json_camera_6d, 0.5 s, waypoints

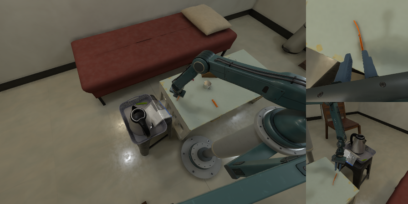R 201 -66 1021, 20 12 97, 87 43 -24, 22. Camera 947, 0 -48 -88
{"arm": {"position": [0.201, -0.066, 1.021], "rotation": [0.446, -0.895, 0.021, 0.872, 0.430, -0.236], "gripper": 0.022}}

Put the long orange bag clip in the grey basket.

{"arm": {"position": [0.228, -0.051, 1.091], "rotation": [0.448, -0.894, 0.020, 0.871, 0.432, -0.235], "gripper": 0.022}}
